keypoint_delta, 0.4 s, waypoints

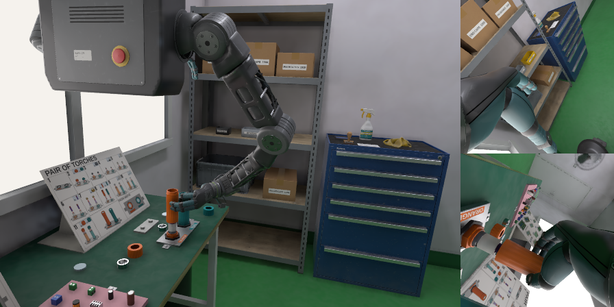R -177 421 1009, -99 14 -1, 0 -2 -100, 36, tips 15 20 124, 24 71 125, 7 72 125, -10 43 56. L -217 -25 1529, -1 100 0, -77 0 -64, 96, tips 15 12 123, 21 -106 124, 4 -106 125, -13 -107 122. Base. Camera 563, 1 22 97, 100 -4 0

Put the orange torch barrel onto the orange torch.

R499534500500501486500501515t502525493i499488497m499487496r500500500 L500500500 B500500500
